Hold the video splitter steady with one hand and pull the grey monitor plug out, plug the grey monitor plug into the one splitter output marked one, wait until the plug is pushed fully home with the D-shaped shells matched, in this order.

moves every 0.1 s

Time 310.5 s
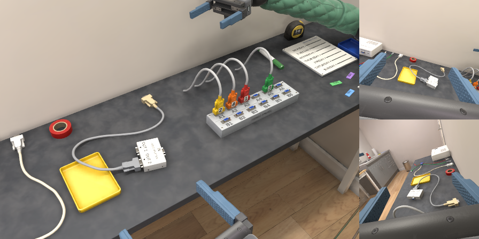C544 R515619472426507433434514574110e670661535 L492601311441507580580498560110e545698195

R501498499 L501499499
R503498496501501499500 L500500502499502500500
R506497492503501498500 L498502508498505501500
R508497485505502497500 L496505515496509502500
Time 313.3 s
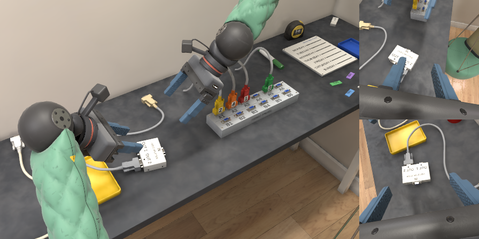C544 R492648412435572476465500594102e605559515 L471642380556569546555510417046e491673260

R487520483503502495500 L493521519492517504500e484457517
R488522485502502495500 L492523518491517504500e485458521
R488523487502503495500e460514489 L492524516491516503500e487460523
R491522489501503495500e463522495 L494527515494513503500e490466519
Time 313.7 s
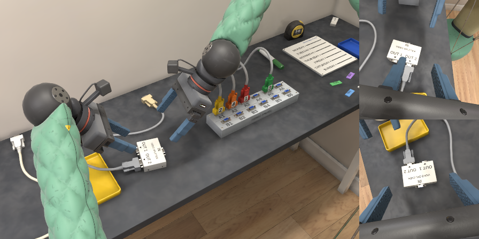C544 R487658406440578481468499595102e590558507 L467653388562575523534501406046e485655267

R492521492501502495500e468518494 L494530514497507502500e494478513
R495516494501501497500e476509492 L496528509e498495509
R498513495501501498500 L498523505
R499507497 L500514502
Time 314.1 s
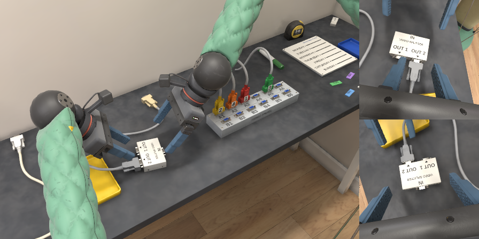C544 R485665404443581482470500595102e581562505 L465663392562576519530500405046e484650270

hold
R501499500
hold
hold
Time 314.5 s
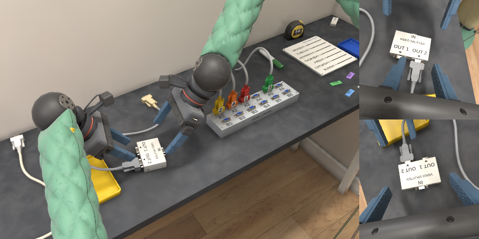C544 R485666404444581482470500595102e580563505 L465665392561576520530500405046e484651270

hold
hold
R501498498 L501498498
R501497497
L501498498
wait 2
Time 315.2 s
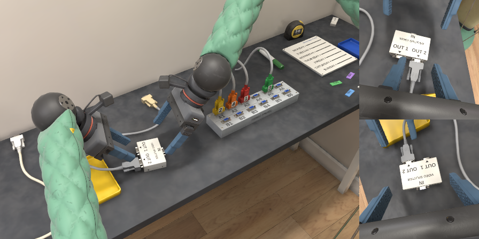C544 R485665404444581482470500595102e580562505 L465665392561576520530500405046e484651270

R498506499 L503506500
R495514498500500499500 L505514500
R493521497 L505522500
R492523497 L503524500
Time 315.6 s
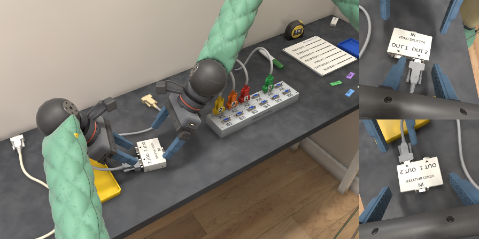C544 R483669403444581482470500595102e576565504 L467669392561576520530500405046e485654269

R494522497 L503522500
R495518498 L502518500
R497513498 L502514499499501501500
R499509498 L501508499
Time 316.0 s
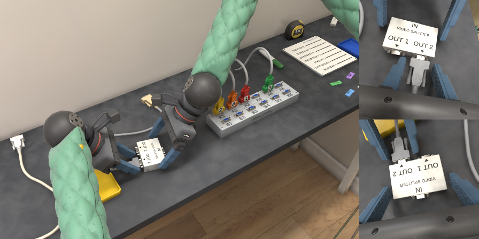C544 R480679403444581482470500595102e571570504 L467679393561577519530500405046e486658269

L501503499500500500500
hold
hold
R501499499500500500460 L501498499500500500460
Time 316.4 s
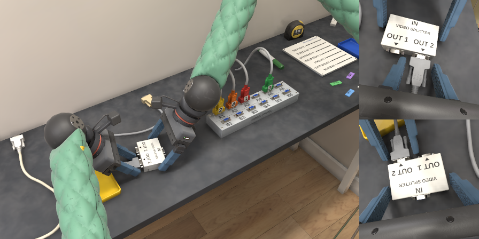C544 R480680403444581482470500595102e570571503 L467680393561577519530500405046e486659269

R501499499500500500460 L501499499500500500460
R500499499500500500460 L501499499500500500460
R500498499500500500460 L501498499500500500460
R500499499500501500490 L501498499500500500490
